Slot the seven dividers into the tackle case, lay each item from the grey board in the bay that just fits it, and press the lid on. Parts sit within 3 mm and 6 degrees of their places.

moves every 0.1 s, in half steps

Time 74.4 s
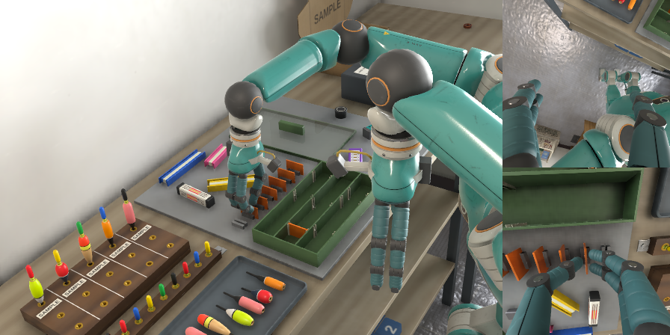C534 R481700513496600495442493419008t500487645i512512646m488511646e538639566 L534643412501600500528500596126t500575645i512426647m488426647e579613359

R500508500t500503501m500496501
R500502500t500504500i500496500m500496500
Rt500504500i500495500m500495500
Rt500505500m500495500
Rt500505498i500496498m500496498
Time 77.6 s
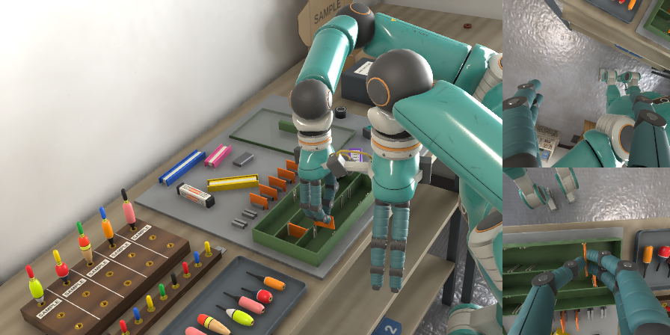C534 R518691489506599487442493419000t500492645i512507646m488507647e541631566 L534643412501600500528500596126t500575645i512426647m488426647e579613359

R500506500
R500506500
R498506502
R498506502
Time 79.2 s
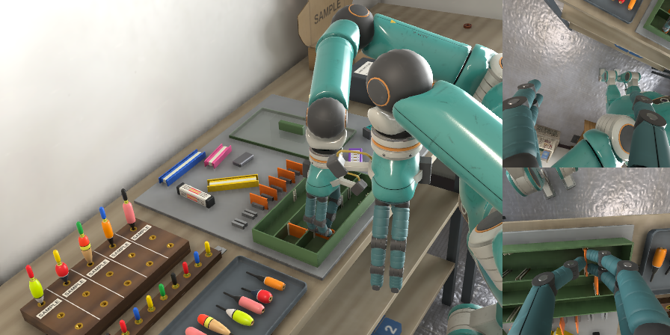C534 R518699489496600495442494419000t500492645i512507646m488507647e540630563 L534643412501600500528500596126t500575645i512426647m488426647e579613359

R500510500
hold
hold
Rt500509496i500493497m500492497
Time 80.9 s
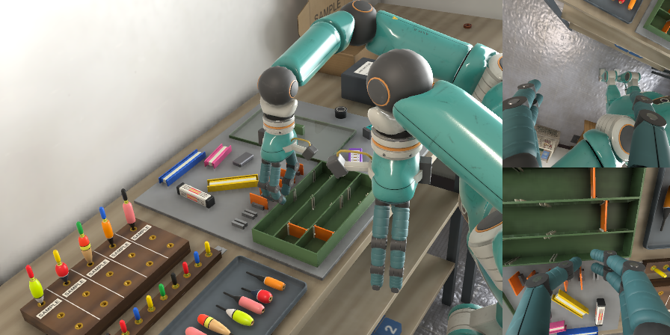C534 R496691510497600494442494419013t500485645i512514647m488514647e543632572 L534643412501600500528500596126t500575645i512426647m488426647e579613359

R434502566500502502500
R448506552e498510504
R468512532e498504500
R486516514
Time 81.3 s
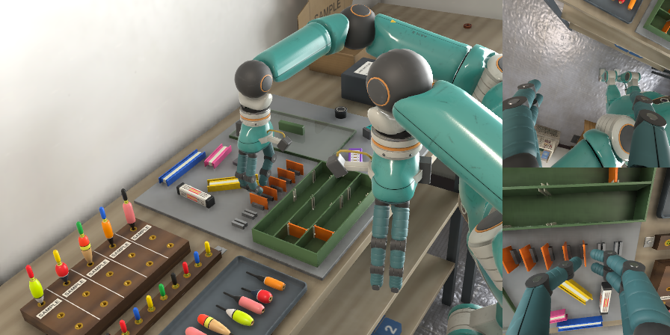C534 R486693520496600494442493419013t500485645i512514647m488514647e543635574 L534643412501600500528500596126t500575645i512426647m488426647e579613359

R496514504
R500510500
hold
hold
hold
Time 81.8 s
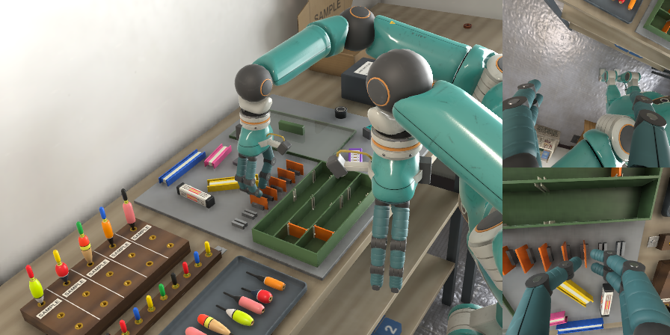C534 R486695520496600494442493419013t500485645i512514647m488514647e543636574 L534643412501600500528500596126t500575645i512426647m488426647e579613359

R500510500
R500520500m500499500
R500526500t500504499i500497499m500496499
R500524498t500503500i500497500m500496500
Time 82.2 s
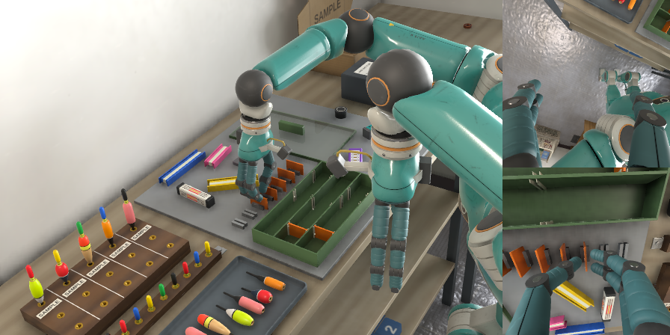C534 R486698520496600494442493419012t500485645i512514646m488514647e543637575 L534643412501600500528500596126t500575645i512426647m488426647e579613359

R500516500t500504500i500495500m500495500
R500506500t500504500m500495500
R500502500t500504500i500496500m500495500
Rt500504500i500495500m500495500
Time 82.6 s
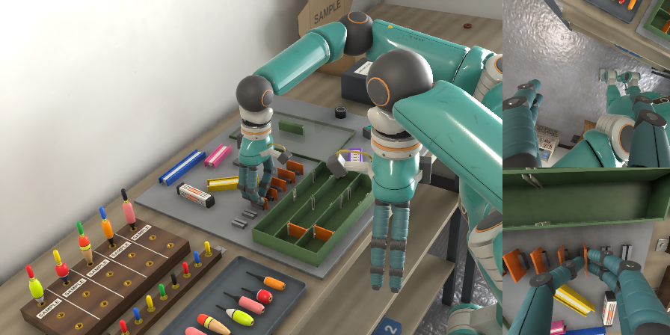C534 R486701520496600494442493419002t500490645i512509646m488508647e543639575 L534643412501600500528500596126t500575645i512426647m488426647e579613359

Rt500499500m500499500
Rt500502499i500499499m500497499
Rt500508496i500495497m500493496
Rt500515493i500491495m500489495
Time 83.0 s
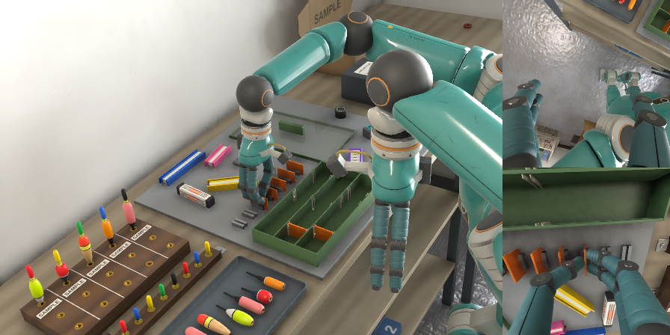C534 R486701520496600494442493419000t500490645i512507646m488507647e543639575 L534643412501600500528500596126t500575645i512426647m488426647e579613359

R500498500t500516492i500489495m500488494
R500480500
R506460498500500498500t500514493
R534444490498500496500
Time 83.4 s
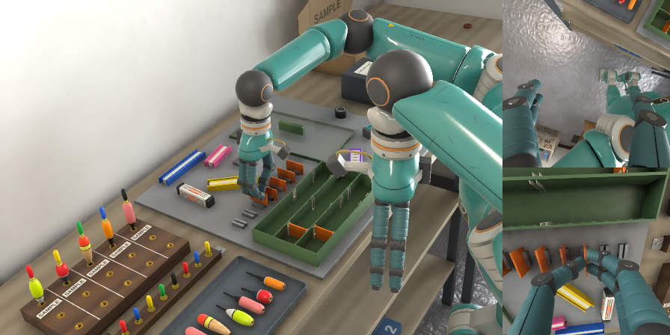C534 R486696520496600494442493419000t500492644i512507646m488506646e543637575 L534643412501600500528500596126t500575645i512426647m488426647e579613359

R568440482496500494500e526462522
R596460477494500492500e532466532
R608484473492500490500e530482536
R600498475492500490500e524492530
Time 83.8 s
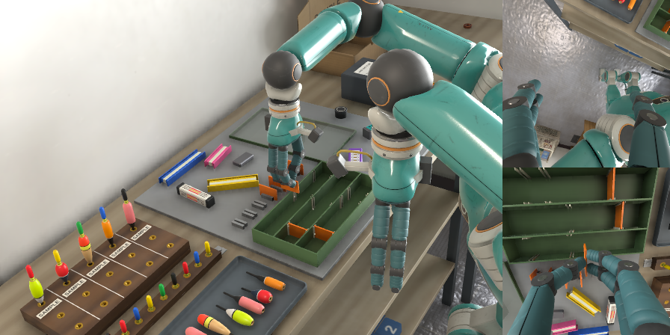C534 R506688515501599490441493419000t500492644i512507646m488506646e549630581 L534643412501600500528500596126t500575645i512426647m488426647e579613359

R582504478494500492500e518496522
R552510486496500494500
R526516492
R508516498
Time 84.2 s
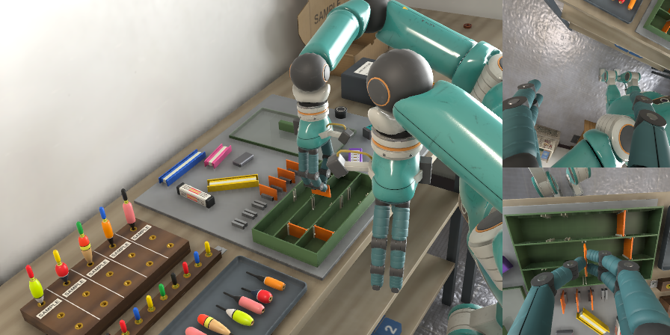C534 R518690512505599487441493420000t500492644i512507646m488506646e552630584 L534643412501600500528500596126t500575645i512426647m488426647e579613359

R500508500
hold
hold
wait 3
R500502500500498500500
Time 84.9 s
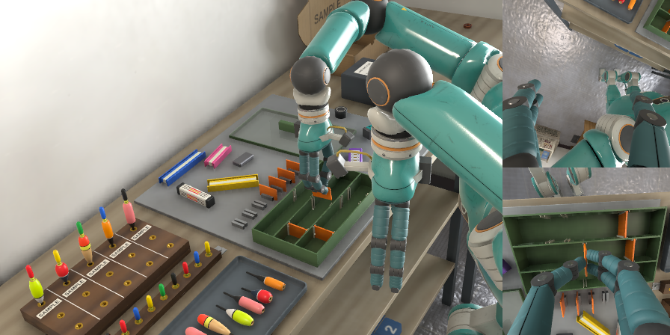C534 R518691512506599487441493420000t500492644i512507646m488506646e551631585 L534643412501600500528500596126t500575645i512426647m488426647e579613359

R500504498498494500500
R500504498498494502500
R500506500
R500506500
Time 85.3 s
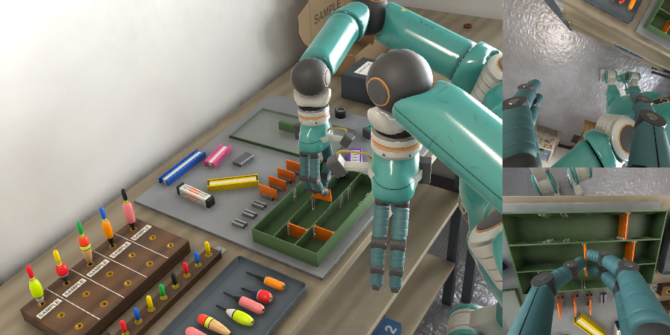C534 R518692512505599487444492418000t500492644i512507646m488506646e551632585 L534643412501600500528500596126t500575645i512426647m488426647e579613359

R498506502
R498506502
R498506502
R500508500502498502500
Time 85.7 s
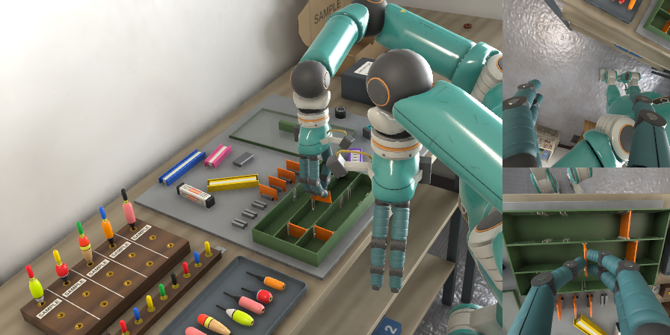C534 R518693512505599487444492418000t500492644i512507646m488506646e551633585 L534643412501600500528500596126t500575645i512426647m488426647e579613359

R502510498504498506500
R504510496506500510500
R504510496506500510500
R504510498506500510500
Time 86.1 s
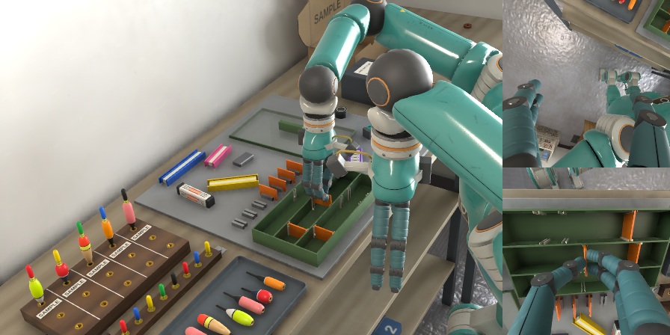C534 R519695511499600490445492417000t500492644i512507646m488506646e551632584 L534643412501600500528500596126t500575645i512426647m488426647e579613359

R502510498506500506500
R502510498504500504500
R500512498
R500512500
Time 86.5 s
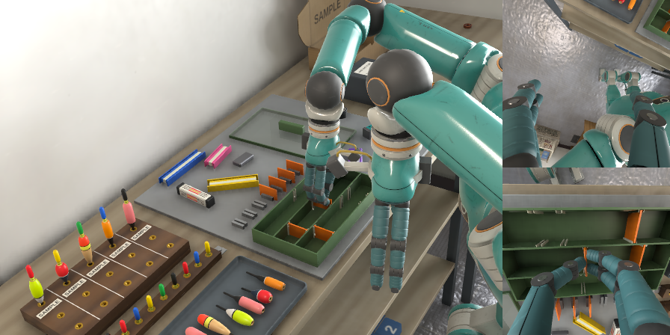C534 R519698511496600494445492417000t500492644i512507646m488506646e550632583 L534643412501600500528500596126t500575645i512426647m488426647e579613359

R500512500
R500512500e500500500
R500508500
R500504500
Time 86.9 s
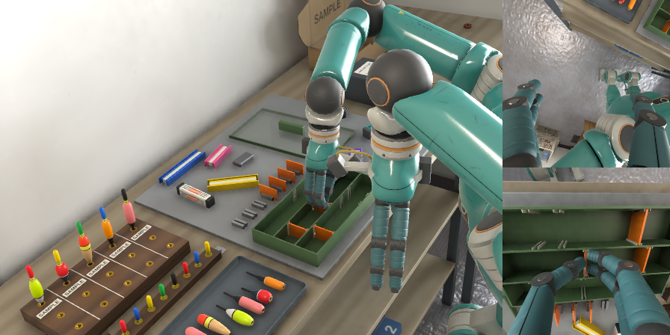C534 R519700511496600493445492417000t500492644i512507646m488506646e550632583 L534643412501600500528500596126t500575645i512426647m488426647e579613359

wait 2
Rt500508496i500494497m500493497
R500500500t500501500i500499500m500499500
Rt500499500i500501500m500501500
R500498500t500498500i500502500m500502500
R500494500t500497500i500504500m500504500
R500488500t500496500i500504500m500504500
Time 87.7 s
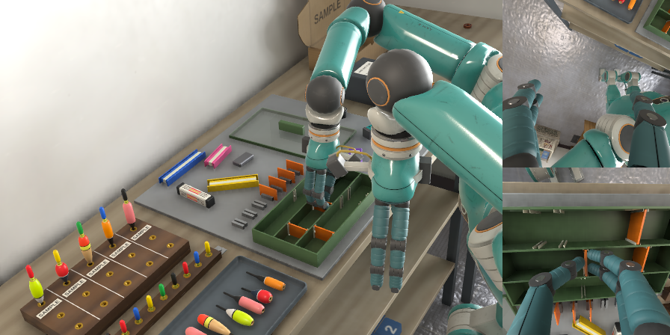C534 R519699511496600493445492417004t500489645i512510646m488509647e550632583 L534643412501600500528500596126t500575645i512426647m488426647e579613359

R500476500m500504500
R494466504i500503500m500504500
R464466522500502500500t500498500
R430474542502504500500
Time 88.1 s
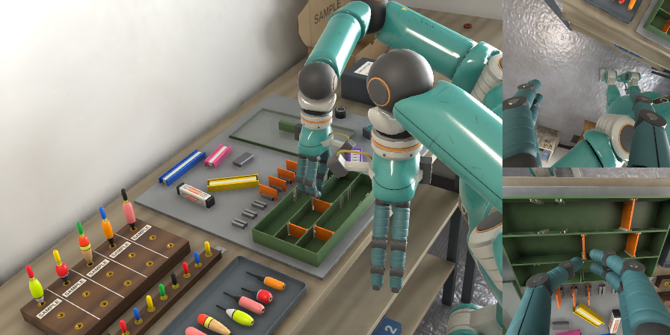C534 R514692514496600493444492417011t500486645i512513646m488513647e551630584 L534643411501600500528500596126t500575645i512426647m488426647e579613359

R410488553e496506498
R408498555502502500500e492508494
R420502550502504500500e488510490
R436506540i500501500
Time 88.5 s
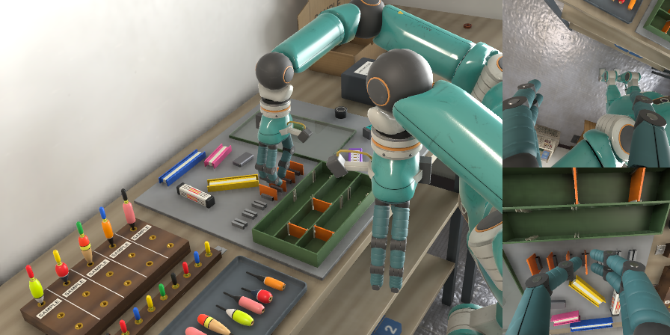C534 R495692525496600494442493419012t500485645i512514646m488514647e549632583 L534643412501600500528500596126t500575645i512426647m488426647e579613359

R460512524
R482518510
R496516502
R500508500
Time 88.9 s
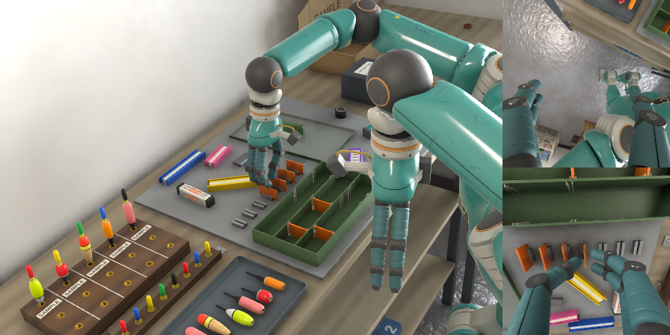C534 R491695527496600494442493419012t500485645i512515646m488514647e548635582 L534643412501600500528500596126t500575645i512426647m488426647e579613359

hold
hold
R500510500
R500520500t500502500i500497500m500498500
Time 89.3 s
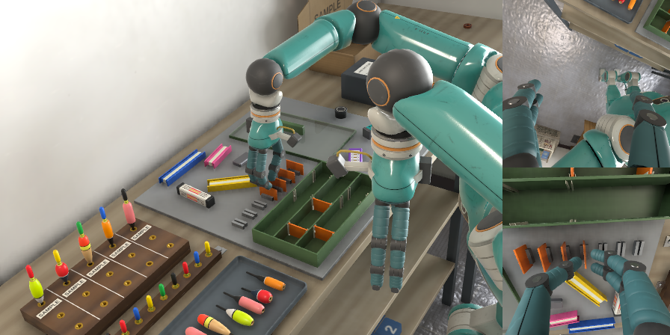C534 R491696527496600494442493419012t500485645i512515646m488514647e548636582 L534643412501600500528500596126t500575645i512426647m488426647e579613359

R500526500t500503499i500498499m500497499
R500524500t500502500i500498500m500497500
R500516500t500503500i500496500m500495500
R500508500t500503501i500497501
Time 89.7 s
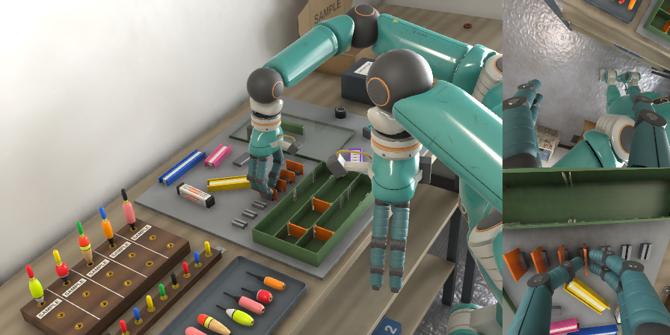C534 R491701528496600494442493419006t500488645i512511646m488510647e547638582 L534643412501600500528500596126t500575645i512426647m488426647e579613359

Rt500503501i500496501m500495500
Rt500504500i500496500m500495500
Rt500505500i500495500
Rt500503499i500498499m500498499
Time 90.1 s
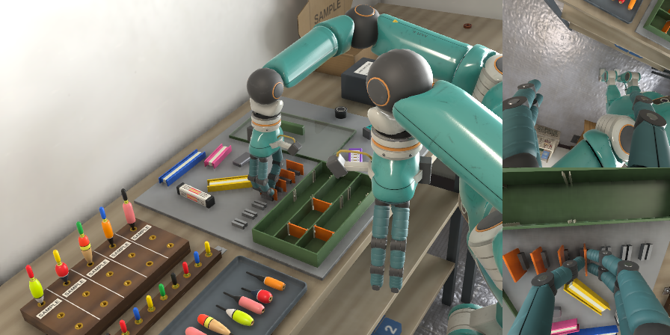C534 R491701528496600495442493419000t500491646i512508647m488507647e547638582 L534643412501600500528500596126t500575645i512426647m488426647e579613359

Rt500508496i500494497m500493496
Rt500514493i500490495m500489494
R500498500t500515492i500488494m500488494
R500480500t500515492m500488494
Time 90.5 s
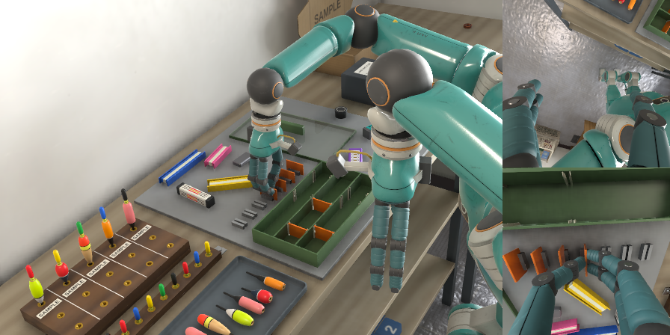C534 R491700528496600495442493419000t500492645i512507646m488507646e547638582 L534643412501600500528500596126t500575645i512426647m488426647e579613359

R504458498498502498500
R530442486496502494500
R558440474492500490500t500514493e518466508
R572462468492498488500e520472512
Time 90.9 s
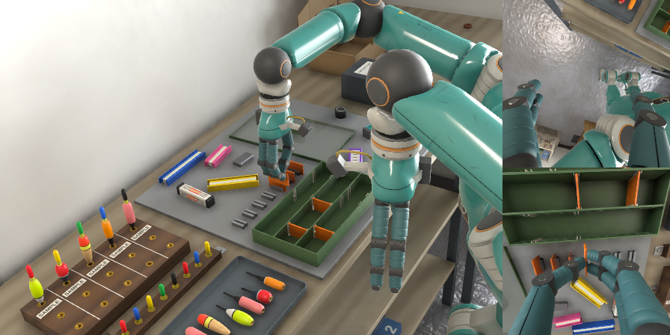C534 R500688524501600490441493419000t500492645i512507646m488506646e550633583 L534643412501600500528500596126t500575645i512426647m488426647e579613359

R570490470492500488500
R548510478
R524518490498500496500
R508514496
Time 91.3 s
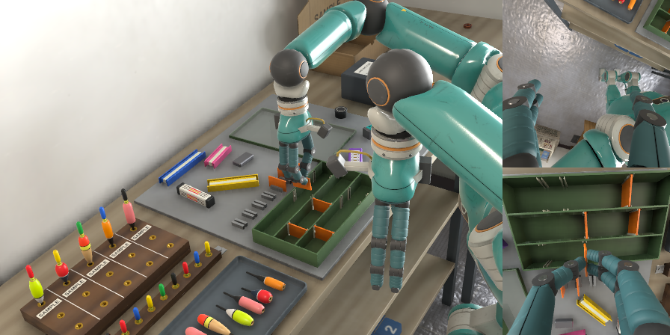C534 R509690520505599488441493419000t500492645i512507646m488506646e552632586 L534643412501600500528500596126t500575645i512426647m488426647e579613359

R502506498498500498500
R500502500
hold
R500502500
